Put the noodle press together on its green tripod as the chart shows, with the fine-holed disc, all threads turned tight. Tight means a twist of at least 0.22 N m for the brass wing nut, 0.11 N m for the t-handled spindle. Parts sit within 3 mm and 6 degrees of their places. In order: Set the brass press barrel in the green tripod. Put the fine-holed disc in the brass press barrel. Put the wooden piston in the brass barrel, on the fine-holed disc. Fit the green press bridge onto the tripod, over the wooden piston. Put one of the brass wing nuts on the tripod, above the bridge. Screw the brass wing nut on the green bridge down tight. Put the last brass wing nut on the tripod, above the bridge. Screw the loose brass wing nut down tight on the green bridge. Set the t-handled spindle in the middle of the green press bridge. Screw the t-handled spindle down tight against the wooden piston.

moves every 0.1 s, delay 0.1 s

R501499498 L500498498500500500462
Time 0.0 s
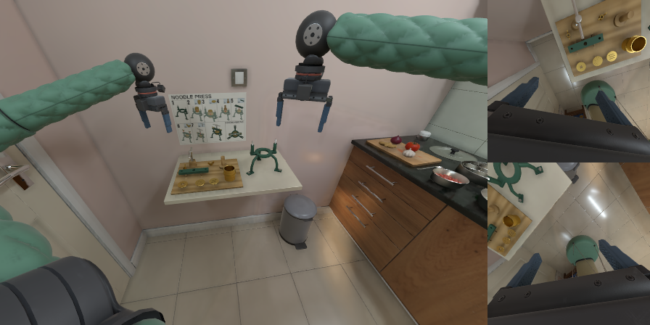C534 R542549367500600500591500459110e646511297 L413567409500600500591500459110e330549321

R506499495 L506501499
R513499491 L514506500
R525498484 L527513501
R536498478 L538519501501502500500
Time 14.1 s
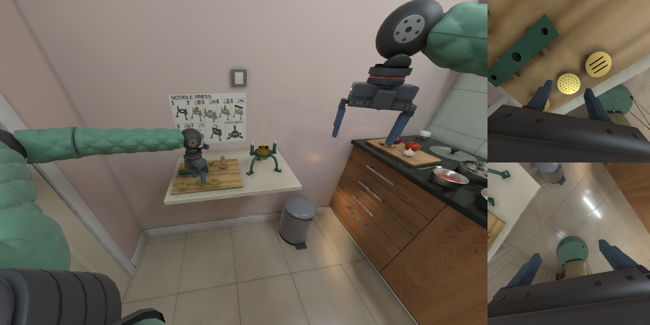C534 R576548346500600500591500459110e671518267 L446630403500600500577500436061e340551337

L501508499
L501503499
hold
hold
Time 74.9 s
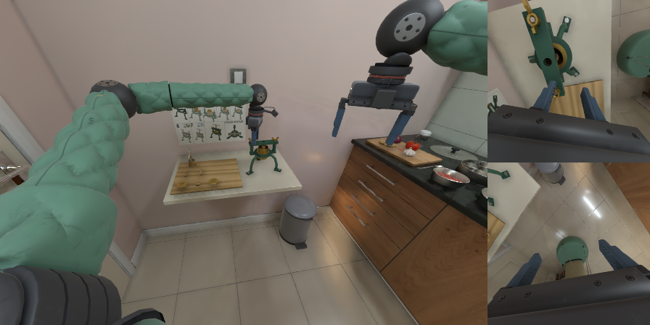C534 R575548346500600500591500459110e670517266 L514593433500600500474500403048e400530378

L488498488500492500500
L482499496500491500500
L479499501500491500500
L483499506499491500500
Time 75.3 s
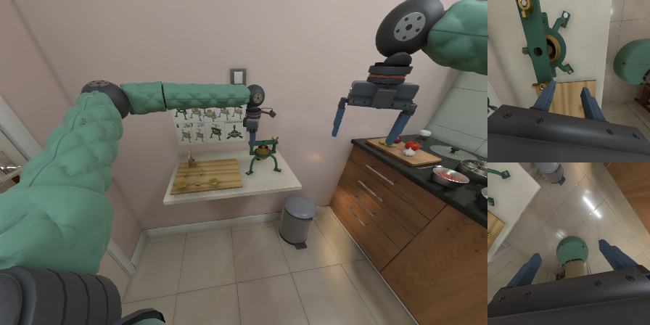C534 R575548346500600500591500459110e670517267 L511593429500600501484501401048e395531376

L489498511500492500500e504500502
L498499515500492500500
L505498516500492500500
L512498514500491500500
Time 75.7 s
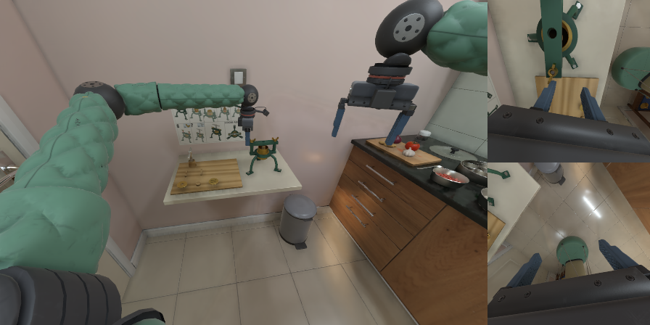C534 R575548346500600500591500459110e670517267 L505593433500600500498500400047e393531375

L518498510501491500500
L523498504501492500500
L525498498501492500500
L522498491500492500500e524498508
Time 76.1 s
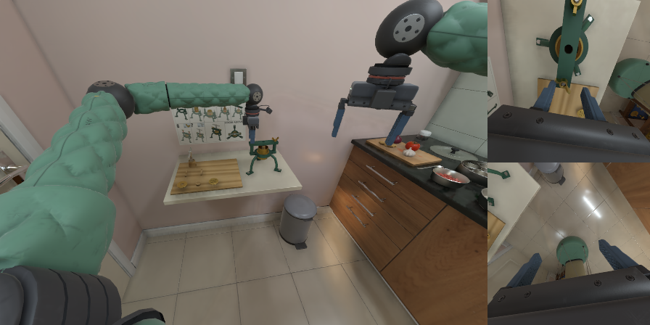C534 R575548346500600500591500459110e670517266 L512593438500600500511500401048e400531378

L515499486500492500500e516497505
L507498483500492500500
L501498481500492500500
L492498483500491500500
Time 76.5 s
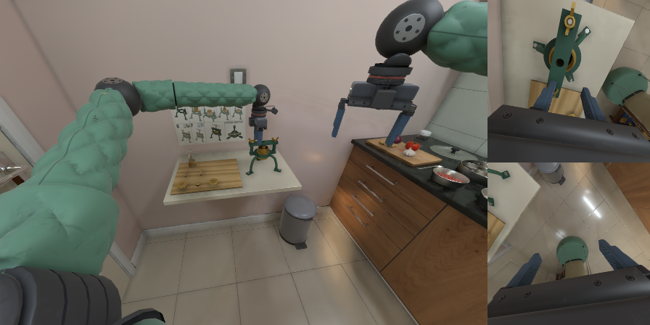C534 R575549346500600500591500459110e670517266 L518594434500600500522500403048e403529379

L485498486500491500500
L481498493500492500500
L482498499500492500500
L485499507500491500500
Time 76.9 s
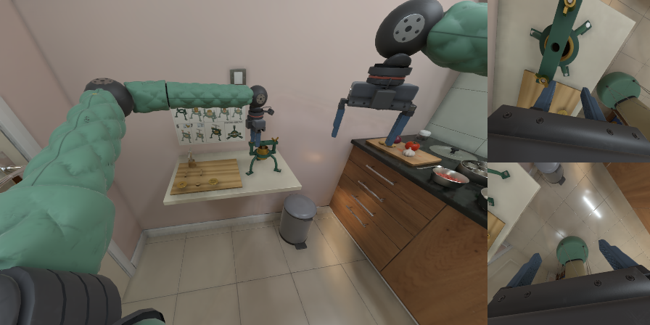C534 R575549346500600500591500459110e670517266 L514594429500600501533500405048e397529376

L490499513500491500500
L497499516500492500500e513500505
L504499517500492501500
L513498516500491501500
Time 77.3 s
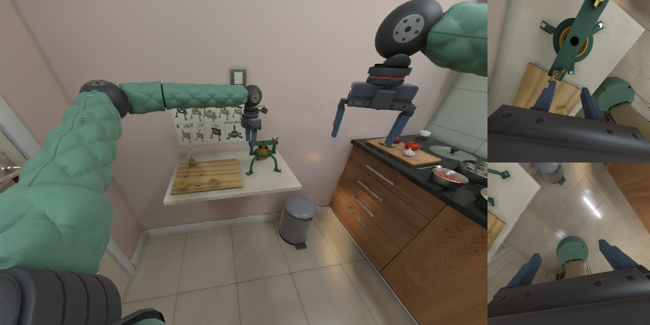C534 R575549346500600500591500459110e670518267 L509594433500600500544500410047e396530376

L519498513500491500500
L522498508501492500500
L522498502501492500500
L519498493501492500500
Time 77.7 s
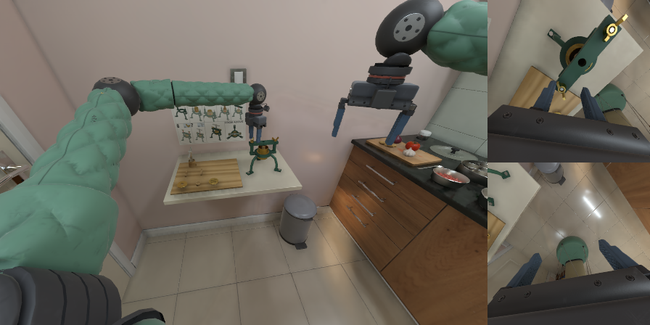C534 R575548346500600500591500459110e670517266 L515593439500600500556500417048e404529379

L513498487500492499500e514498504
L507498483500492499500
L500498481500492500500
L492498482500492500500
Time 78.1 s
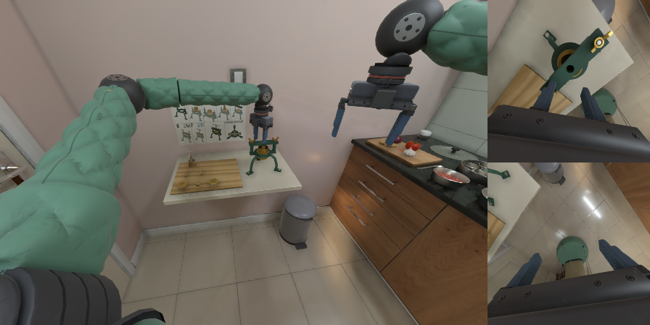C534 R575548346500600500591500459110e670517266 L521594436500600500566500424048e407527379

L486498485500492500500
L483499492500491500500
L484499499500491500500
L486499507500491500500
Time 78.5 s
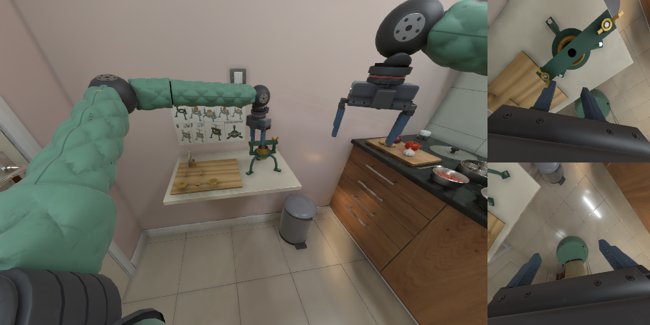C534 R575548346500600500591500459110e670517267 L516594430500600501574500433048e401527377

L489498513500492500500
L496498517500492500500e512501505
L503498520500491500500e519500507
L511498519500491501500e528501510
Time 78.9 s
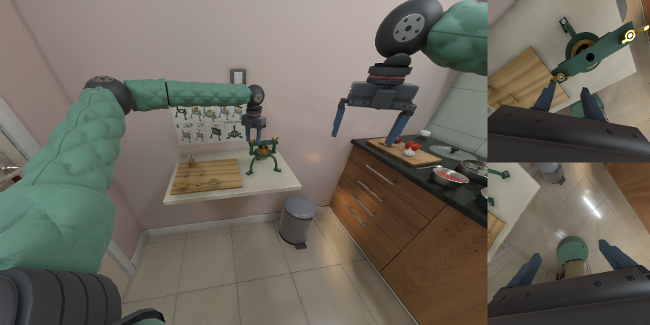C534 R575548346500600500591500459110e670517267 L512594436500600500582500442048e399527377

L512499517500492501482e527504510
L501500506e511502504
L486501495
L484500492
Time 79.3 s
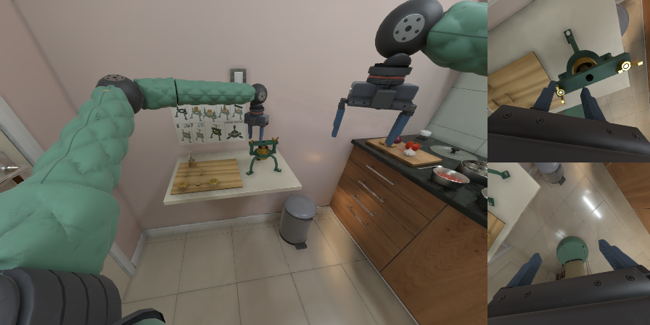C534 R575549346500600500591500459110e670517266 L515594442499600500587500451043e405527378

hold
hold
L502498500500500500490
hold
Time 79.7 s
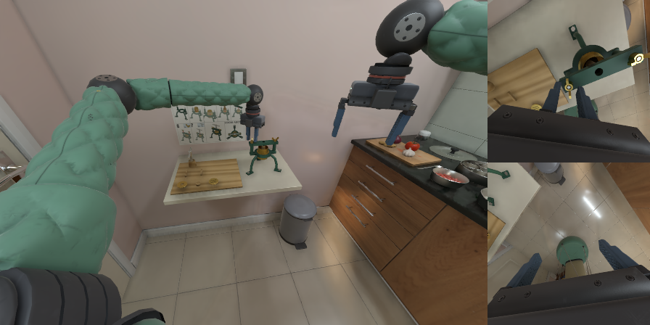C534 R575548346500600500591500459110e670517267 L511594441500600500587500451030e401527378

hold
hold
hold
L500498498
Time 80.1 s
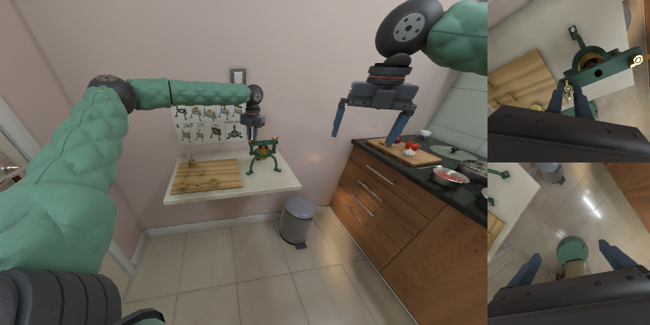C534 R575548346500600500591500459110e670517266 L511594441500600500587500451020e401527377

hold
L501499499500502500500
L501499499500517500500
L500498498500533500500
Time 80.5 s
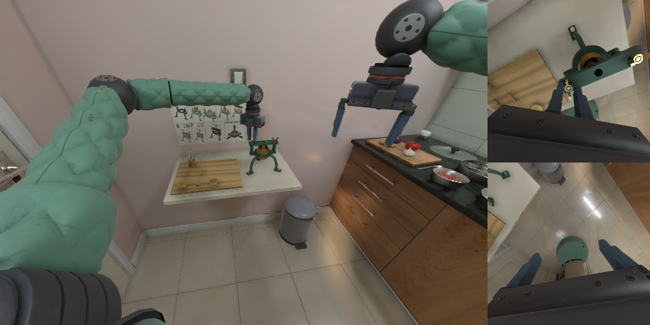C534 R575548346500600500591500459110e670517267 L511595441500600500585500448020e401527377

L500498498501540500500e506507504
L500498498501541500500
L501498499500542500500
L501498499500543500500e508508505
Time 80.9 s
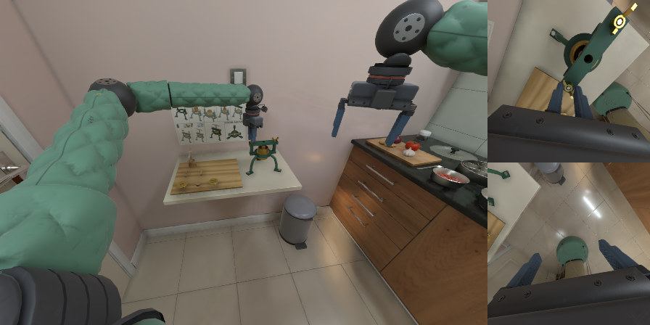C534 R575548346500600500591500459110e670517266 L511595440500600501550500413020e400529378

L501498499500543501500
L501498498500542501500e508506504
L501499498500542500500
L501499498500541500500e507507504
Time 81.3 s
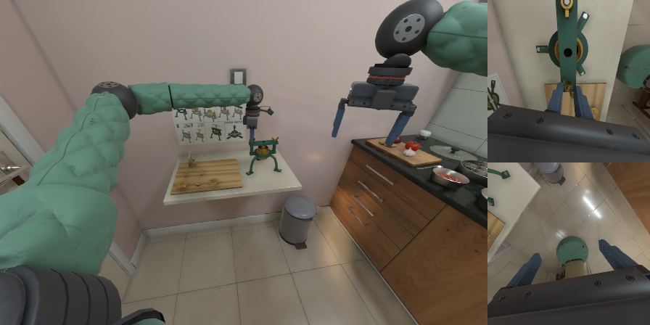C534 R575549346500600500591500459110e670517266 L511595441500600500491500400020e400532378

L500498498500532500500
L501498498500521500500
L501498498500511500500
L501498498500505500500
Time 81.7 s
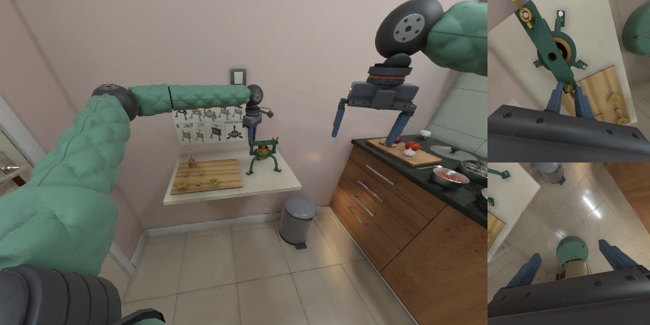C534 R575549346500600500591500459110e670517266 L511595441500600500446500416022e400533378

hold
hold
L501498498500501500510
hold
hold
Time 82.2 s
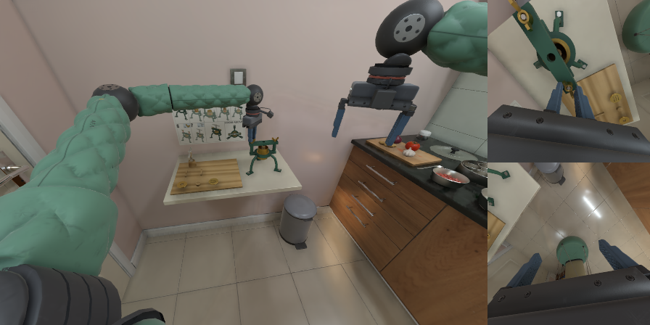C534 R575548346500600500591500459110e670517266 L511595441500600500445500416028e400533378

hold
hold
hold
L499490499
L497482498500499500505
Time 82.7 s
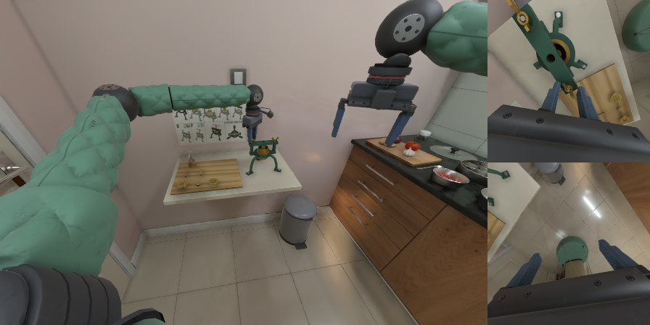C534 R575549346500600500591500459110e670517266 L511594441500600500444500417032e400533378

L484481499500495500500e495495497
L470487499500490500500e484497493
L460492500501480500500e476501490
L459498500500471500500e476505490
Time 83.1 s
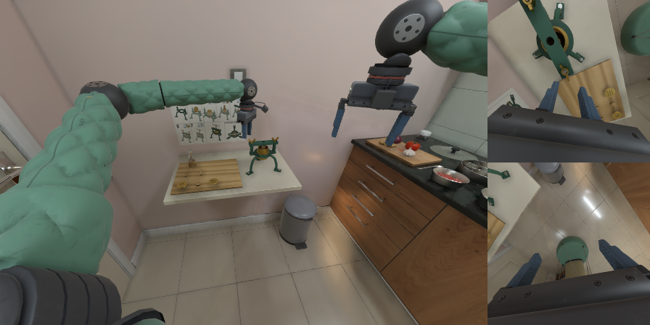C534 R575549346500600500591500459110e670517267 L502588441500600500453500412037e394531376

L458501501500465500500e477505490
L460502501500464500500e478505490
L461503500500464500500e479506490
L462503500500466500500e480507490
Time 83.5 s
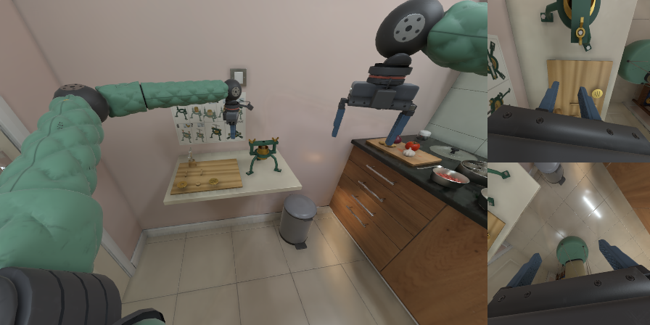C534 R576548346500600500591500459110e670517266 L485590441500600500501500400037e382532370

L462503500500466500500e481507490
L461504500500465500500e481506489
L461505500500464500500
L462505500500465500500
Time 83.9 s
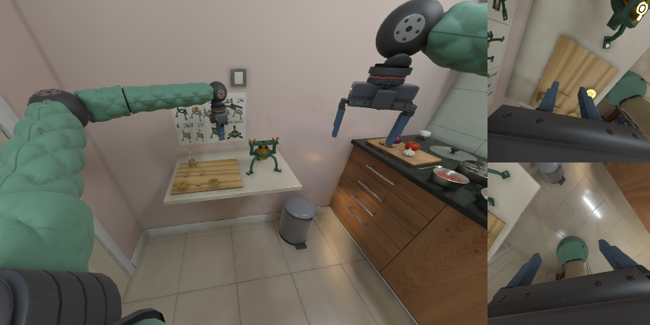C534 R576548346500600500591500459110e671518266 L471592442500600500543500410037e371534363

L463504500500465500500
L462505500500465500500e484507489
L462506500500466500500e485506489
L462506500500465500500e486506489
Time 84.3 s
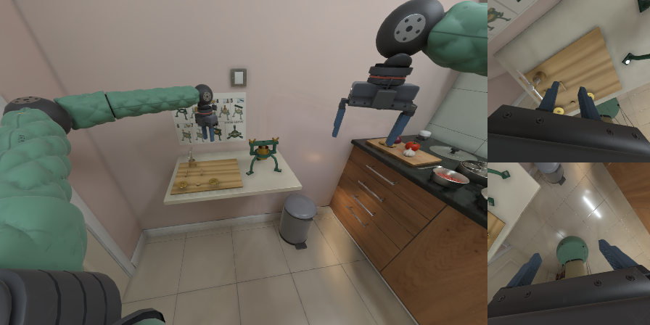C534 R576548346500600500591500459110e671518266 L455594443500600500582500443037e361538357

L463508500500465500500
L463510500500466501500
L461513500500469500500
L462517500500474500500
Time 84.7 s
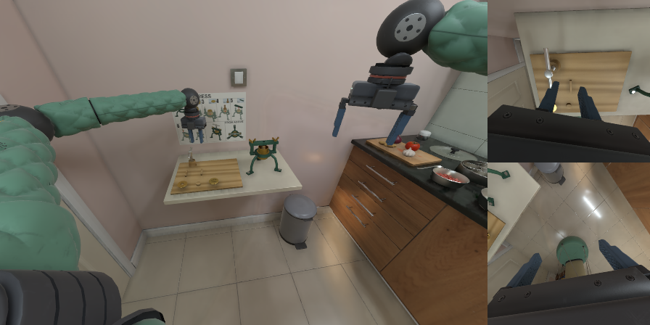C534 R576548346500600500591500459110e671518266 L437599443500600500600500496037e353541350

L472517499500484500500
L485515499500493500500e499504500
L495507499e503498503
L499501499e505497505
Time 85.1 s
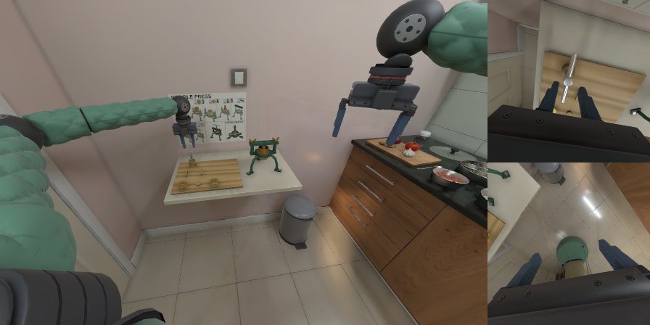C534 R576549346500600500591500459110e671518266 L427607444500600500599500516037e348546345

Le505499505
hold
L500500498
L500505498
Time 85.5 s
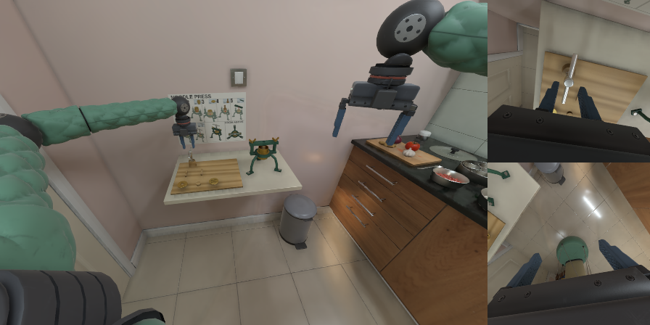C534 R576548346500600500591500459110e671518266 L427607444500600500599500516037e347545344

L501511499
L501516499
L501518499
L500514499
